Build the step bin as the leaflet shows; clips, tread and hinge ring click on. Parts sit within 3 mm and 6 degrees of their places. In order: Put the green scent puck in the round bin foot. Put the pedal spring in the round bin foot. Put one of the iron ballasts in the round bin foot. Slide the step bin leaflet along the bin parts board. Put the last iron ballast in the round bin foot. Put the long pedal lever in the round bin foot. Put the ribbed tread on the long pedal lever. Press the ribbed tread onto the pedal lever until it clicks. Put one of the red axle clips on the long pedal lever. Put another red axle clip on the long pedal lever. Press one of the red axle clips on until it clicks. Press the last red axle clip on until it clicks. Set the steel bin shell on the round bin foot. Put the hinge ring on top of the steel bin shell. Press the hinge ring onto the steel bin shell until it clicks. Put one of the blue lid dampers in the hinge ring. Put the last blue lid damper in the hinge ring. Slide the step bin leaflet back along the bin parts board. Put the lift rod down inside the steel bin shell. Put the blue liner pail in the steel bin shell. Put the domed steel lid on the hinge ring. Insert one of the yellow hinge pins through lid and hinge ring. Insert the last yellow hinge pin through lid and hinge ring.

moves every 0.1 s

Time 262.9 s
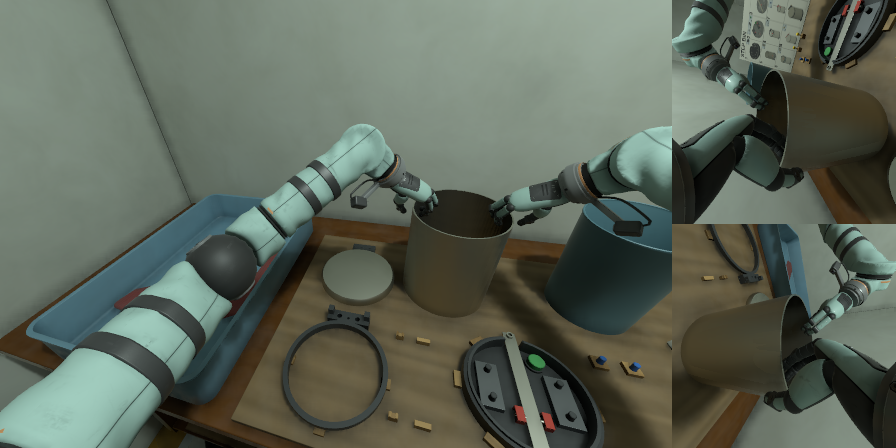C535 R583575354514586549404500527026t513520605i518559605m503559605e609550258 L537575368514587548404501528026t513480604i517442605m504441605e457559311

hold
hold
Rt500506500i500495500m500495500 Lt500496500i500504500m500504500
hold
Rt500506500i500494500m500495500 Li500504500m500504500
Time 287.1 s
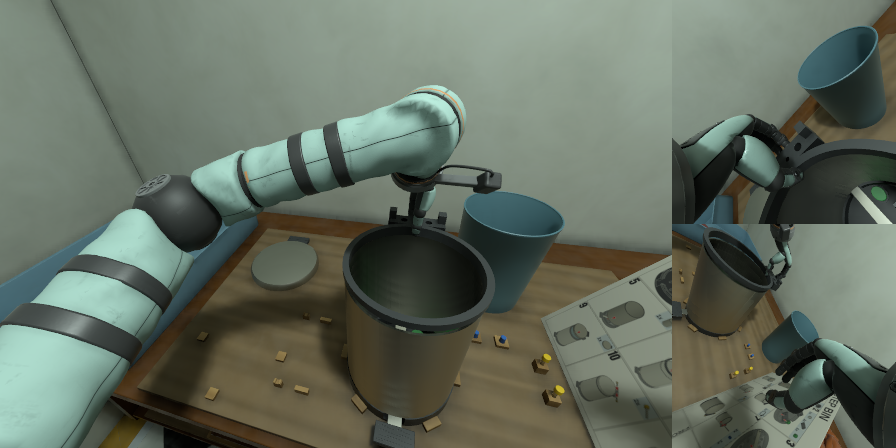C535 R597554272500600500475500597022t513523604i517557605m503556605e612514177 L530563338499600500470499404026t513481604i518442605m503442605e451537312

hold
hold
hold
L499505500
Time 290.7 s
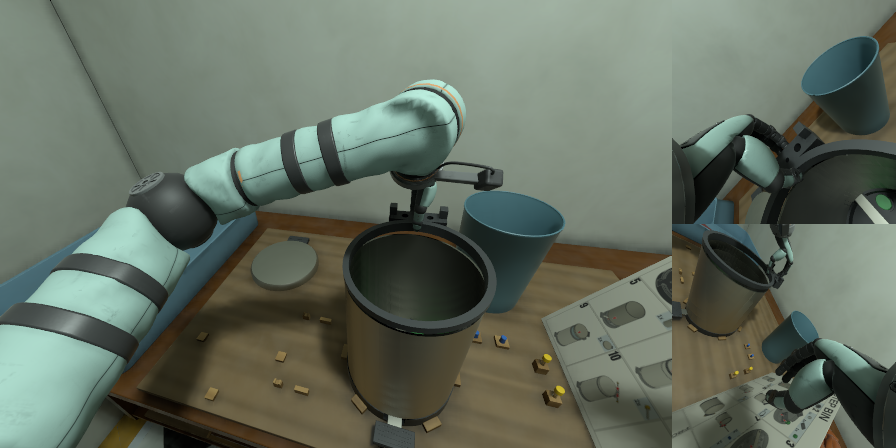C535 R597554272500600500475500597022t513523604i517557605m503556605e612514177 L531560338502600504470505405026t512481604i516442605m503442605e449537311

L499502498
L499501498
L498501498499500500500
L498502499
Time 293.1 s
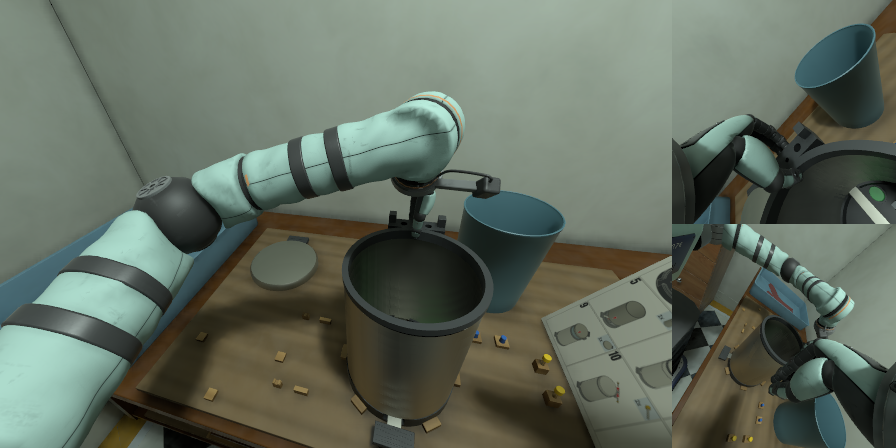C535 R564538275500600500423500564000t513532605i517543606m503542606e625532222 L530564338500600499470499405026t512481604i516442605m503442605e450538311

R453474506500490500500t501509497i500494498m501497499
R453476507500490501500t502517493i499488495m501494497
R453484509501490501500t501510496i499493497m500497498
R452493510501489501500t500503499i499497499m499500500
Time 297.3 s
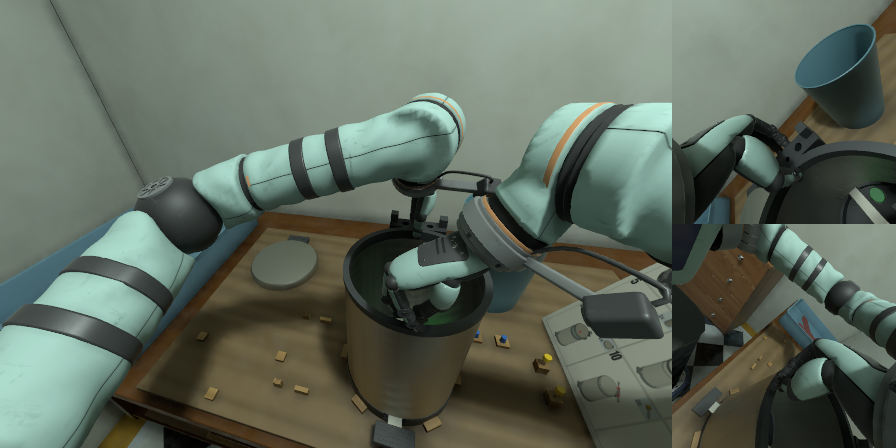C535 R516562290500600500404500527000t511543601i517532601m503542605e601548266 L531564338500600499470499405025t512480604i519443605m504442605e451538311

R499485499t508530478 L498499498
R498484498 L498499498
R498489498
Rt508530477
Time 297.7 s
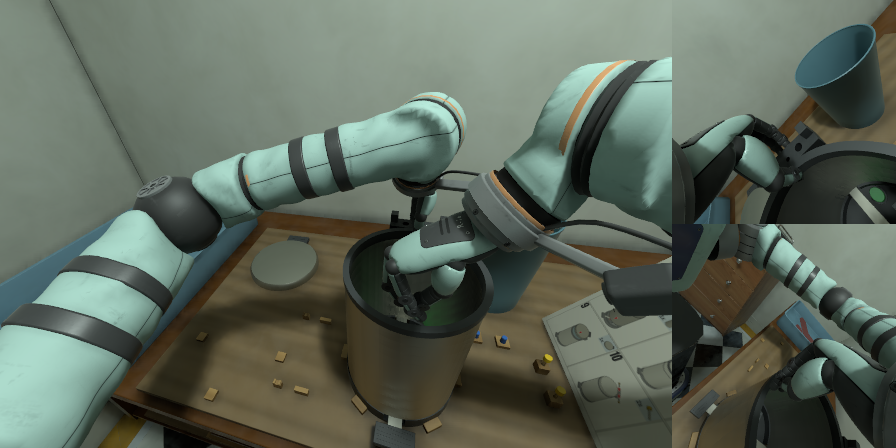C535 R516556289500600500404500527000t511544600i517532601m503542605e601544265 L531564337500600499470499405025t513480604i519443605m504442605e451538311

hold
Rt507530477
Rt505526482i499486491m501487492
Rt503520488i501490495m501490495
Rt502514492i502494497m500493496
R498500499t500507496i503499499m500495498
Rt500499501i504503502m501497500
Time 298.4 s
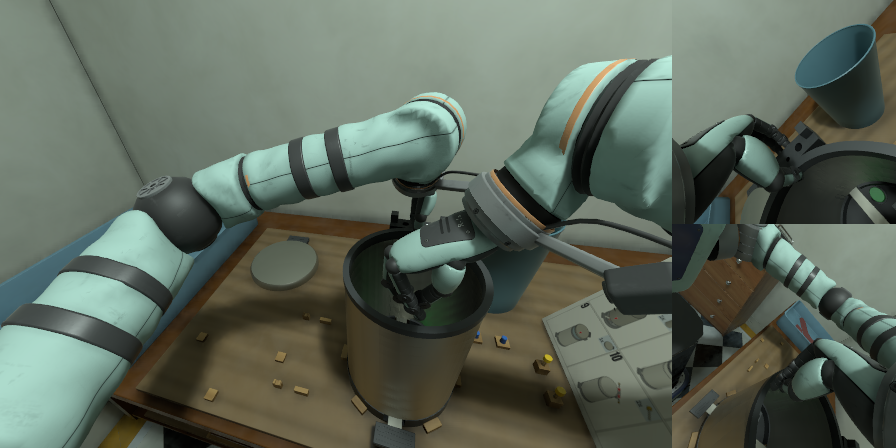C535 R516556289500600500404500527000t510544600i516533602m501543605e601544265 L531564337500600499470499405025t512480604i519443605m504442605e450538311

Rt500495502i505505503m502498500
Ri502504502
hold
Rt498498500
Rt498499500 Lt504466485i498524491m500514495
Lt501487497i499508498m500505499
Lt500501500i500499500m500499500
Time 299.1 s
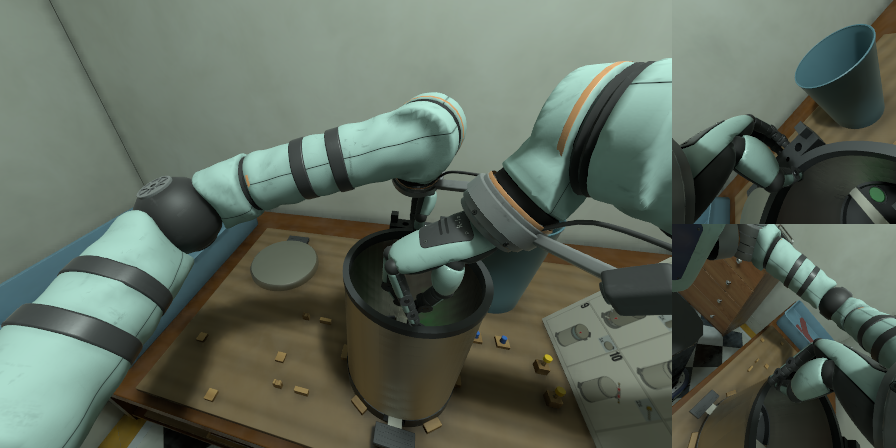C535 R516556289500600500404500527000t511540601i521538604m503542606e601544265 L531564337500600499470499405025t512480604i518442605m504442605e450538311

Lt500501500i501499500
Lt500502500i501499500m500499500
Lt500502500i500499500m500498500
Lt500506500i500496500m500495500
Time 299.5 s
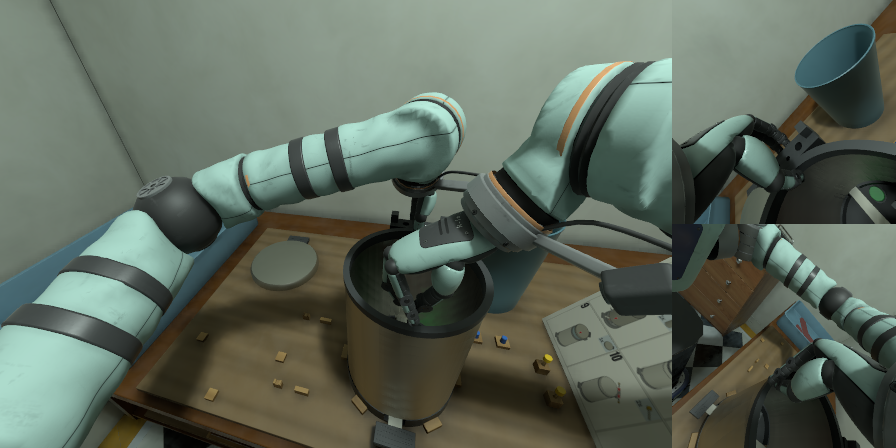C535 R516556289500600500404500527000t511540601i521538604m503542606e601544265 L531564337500600499470499405031t512483604i519439606m504439606e451538311

Lt500507500i499492499m500491499
Lt500505500m500494499
Li499497499m500498499
Li499500500m500501500
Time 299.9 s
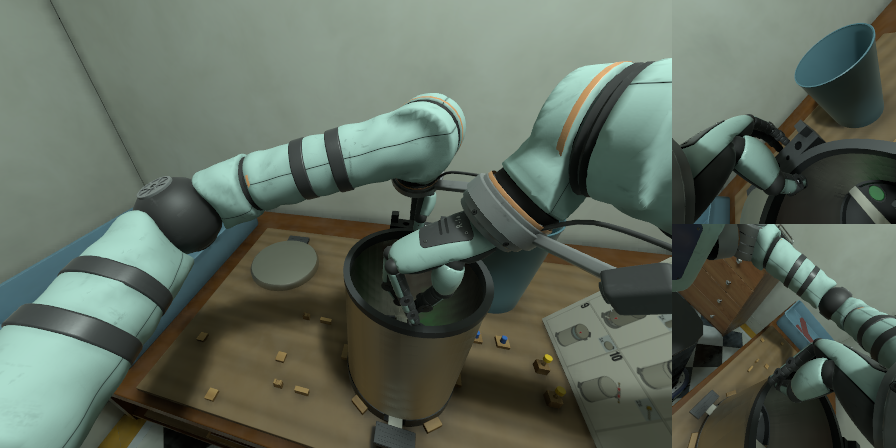C535 R516556289500600500404500527000t511540601i521538604m503542606e601544266 L531565337500600499470499405043t512489604i518433605m504433605e451538311

Lt501500500
Ri501501500
Lt500499500
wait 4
Rt497498500 L500499498
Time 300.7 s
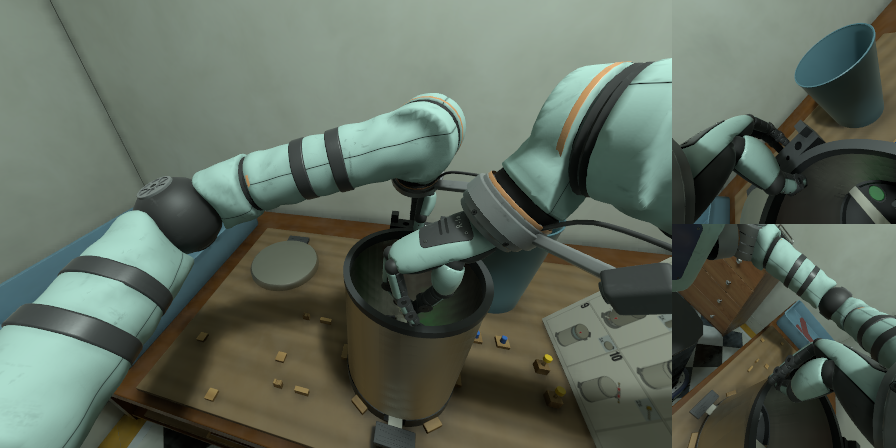C535 R516556289500600500404500527000t511541601i521538604m503542606e601544266 L531565337500600499470499405042t513488604i517433605m504433605e451538311

hold
hold
hold
Lt500495500i500505500m500505500
hold
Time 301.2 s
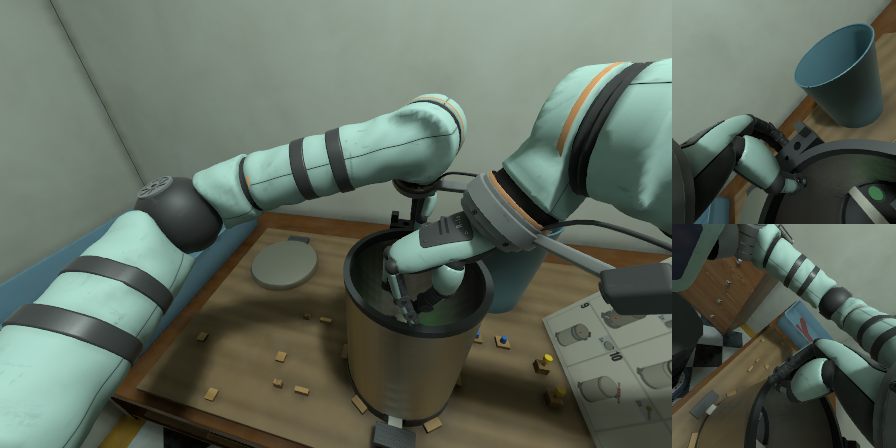C535 R516556289500600500404500527000t511540601i521538604m503542606e601544266 L531565337500600499470499405038t513486604i517435605m504435605e451538311

Ri500500501 Li500505500m500505500
Lt500496500i500505500m500505500
Ri499500500 Lt500497500i500504500m500505500
Lt500497500i501500500m499500500
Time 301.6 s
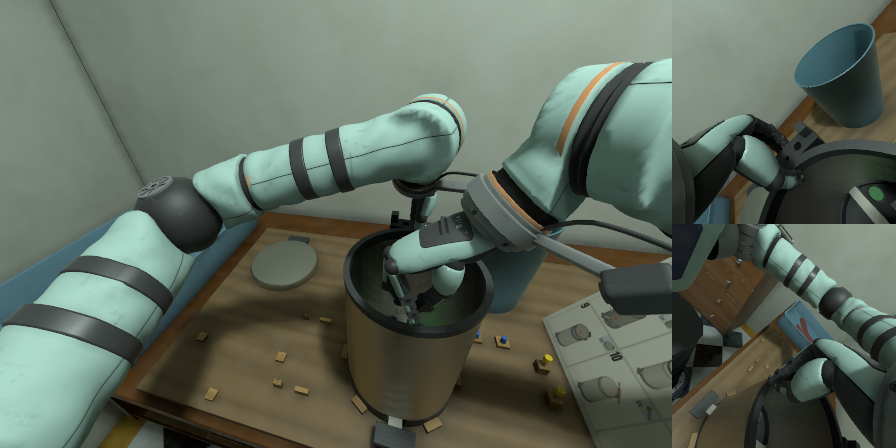C535 R516556289500600500404500527000t511539601i521538604m503541606e601544265 L531565337500600499470499405030t513482604i517439605m504440605e451538311

Lt500496500i500499500m500499500
Lt500495499i500504499m500502499
Lt501486497i499512498m500507498
Lt502478493i499518495m500511497
Ri501501500 Lt502476492i500518495m500511497
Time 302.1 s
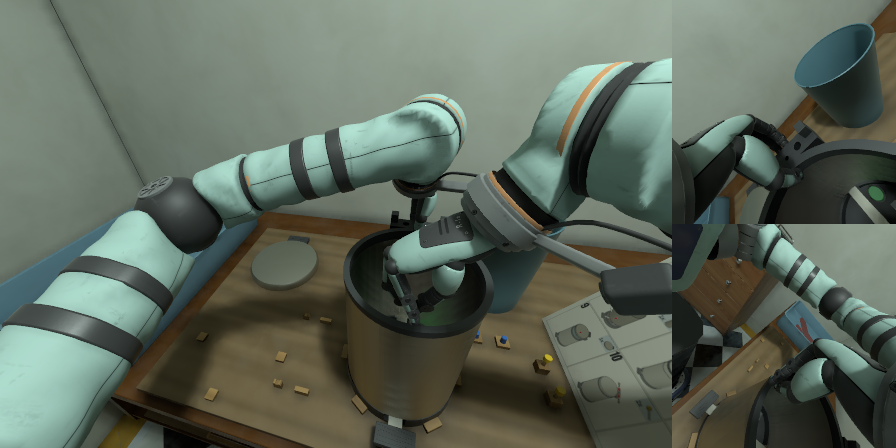C535 R516556289500600500404500527000t511539601i520538604m503541606e601544265 L531565337500600499470499405027t513480604i517441605m503440605e451538311

Lt503475492i500518495m501511497
hold
Rm499500500
Lt502475491
hold
L499498499500499500500
hold
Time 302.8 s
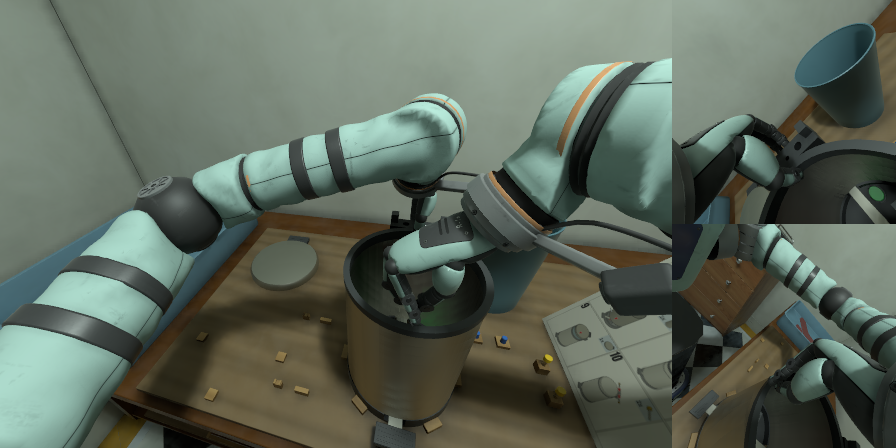C535 R516556289500600500404500527000t510539601i520537604m502541605e601544265 L531565337500600499470499405026t513480604i518441605m504441605e451538311

L498498499500499500500
L498499499500499500500
L497499499500498500500
hold
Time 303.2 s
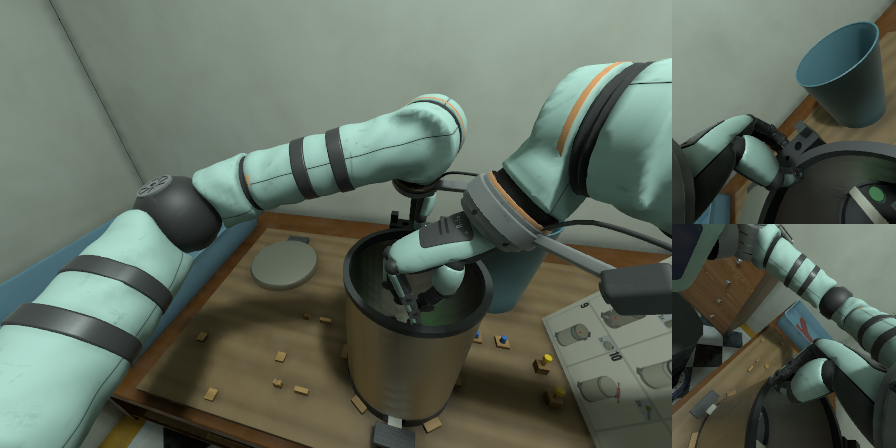C535 R516556289500600500404500527000t510539601i520537604m502541605e601544266 L530565337500600499472499404026t513480604i518441605m504440605e450538311

L497498499500499500500
L496498499500499500500
hold
hold
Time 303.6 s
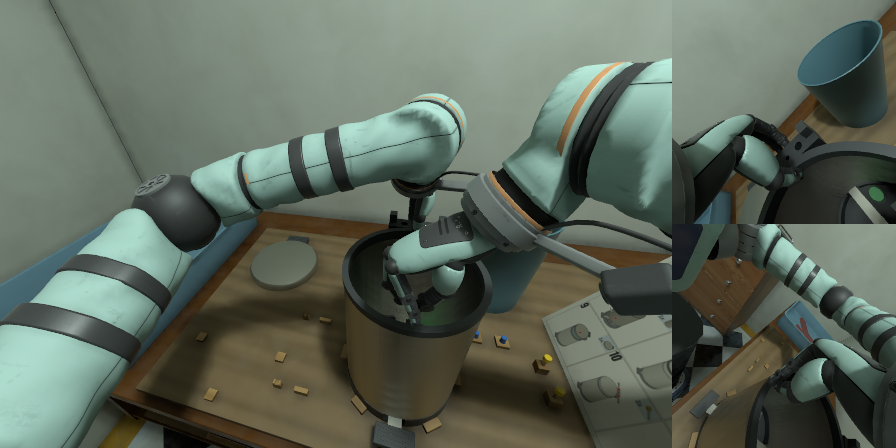C535 R516556289500600500404500527000t510539601i520537604m502541605e600544265 L530565337500600499473499404026t513479604i518441605m504440606e450537311

hold
L497498499500499500500
L497498499500498500500
L496499499
L496499499500499500500
hold
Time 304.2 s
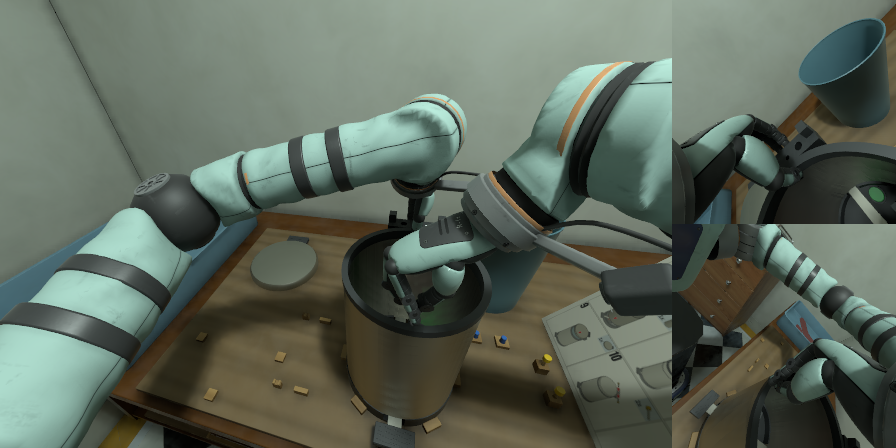C535 R516556289500600500404500527000t510539601i520537604m502541605e600544265 L530565338500600499475499403026t513479604i518441605m504440606e450537311

L496498499500499500500
Lt504475491
hold
Lt503481494i499514496m499509497
Rm501500500 Lt501493499i499505499m500503499
Lt500501500i500499500m500499500
Lt500501500i500499500m500499500
Lt500502500i500499500m500499500
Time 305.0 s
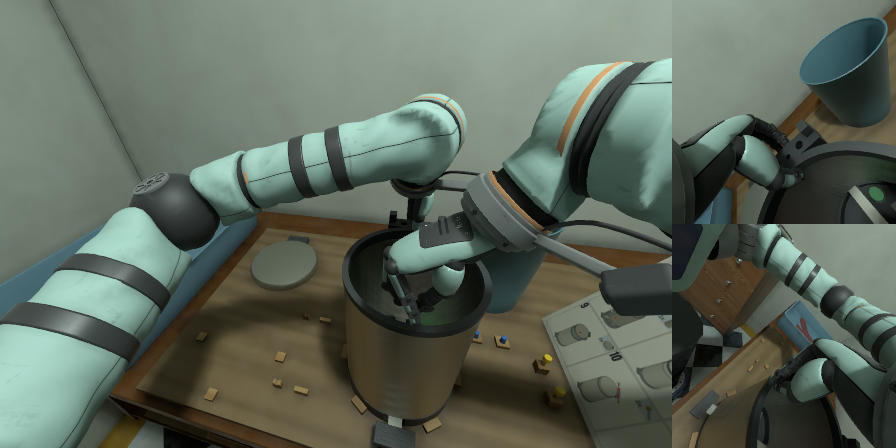C535 R516556289500600500404500527000t511539601i520537604m503542606e601544265 L529565337500600499475499403030t513481604i519438606m505438606e450537311

Lt499502500i500498500m500498500
Lt499507500i500495500m500495500
Li499493499m499493499
Lt500505500i499496500m499496500
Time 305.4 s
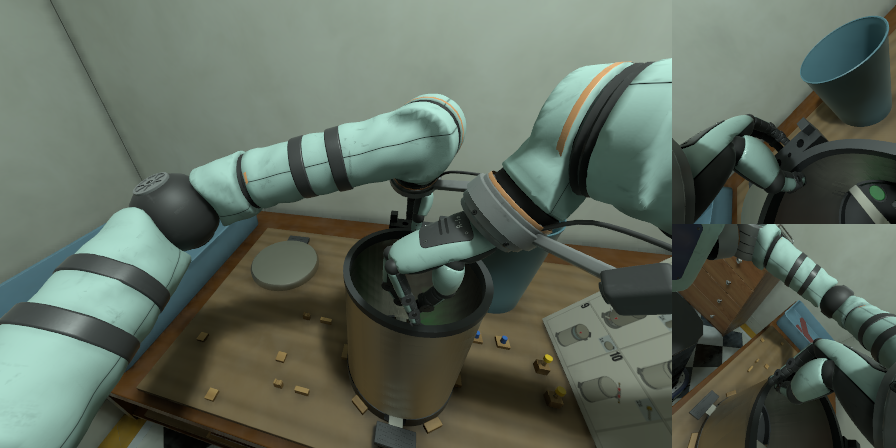C535 R516556289500600500404500527000t511539601i521537604m503542606e601544266 L529565338500600499476499403041t512487604i518433605m504432605e450537311

Li499499500m499500500
hold
hold
R499505499m499500500e500510501 Lt500494500i500505500m500505500
R499511498e500514501 Lt500495500i500505500m500506500
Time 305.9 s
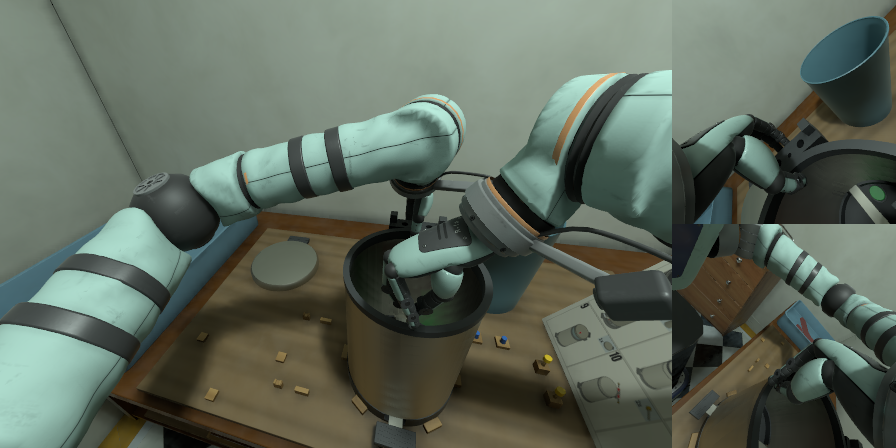C535 R516557289500600500404500528000t511539601i521537604m503542606e601545266 L529565338500600499476499403040t513487604i518434606m503434606e450537311

R500511498 Lt500495500i500505500m500506500
R500507499 Lt500496500i500506500m500506500
R499505499 Lt500496500i500506500m500500499
R499503499i500501500 Lt500496500i500501500m500500499
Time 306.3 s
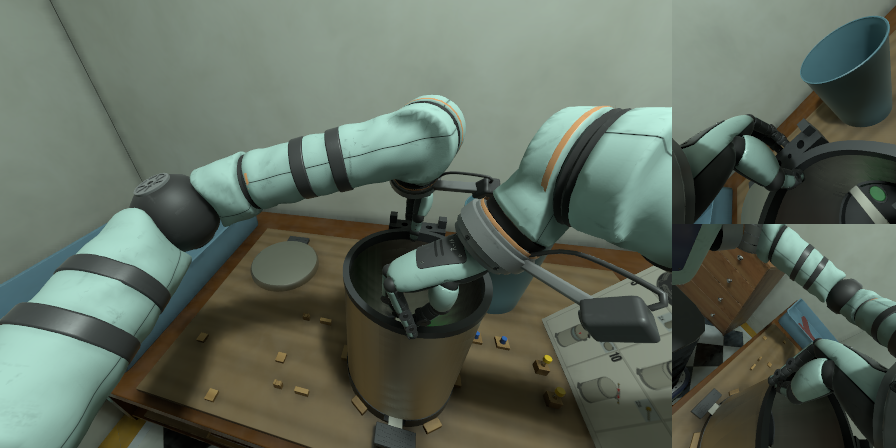C535 R516562289500600500404500527000t510539601i521537604m502542606e601549266 L529565338500600499476499403030t513482605i518440606m503438606e450537311

R499501499 Li500504499m500504499
Rt499508496i499495498m501497499 Lt501487497i500511497m500508498
Rt501517491i499490495m501494497 L499499499t502478493i499518495m500512497
Rt502520489i498489494m501492496 Lt502475491i499520494m500512496
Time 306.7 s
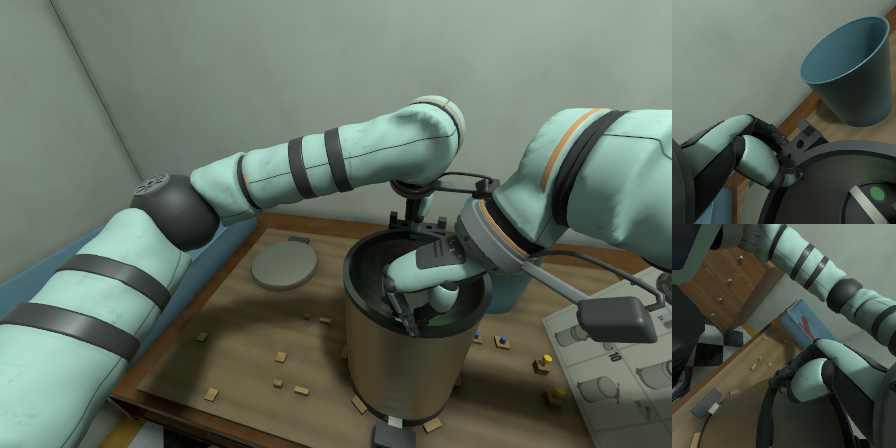C535 R516562289500600500404500527000t510542600i517535603m501542606e601549266 L529565338500600499476499403027t513480604i518441605m503439605e450537311

Rt503518490i499489494m502492495 Lt502475491m500512497
Rt504516492
Ri501488493 Lm501513496
Rt505514493i501488494 Li500520494
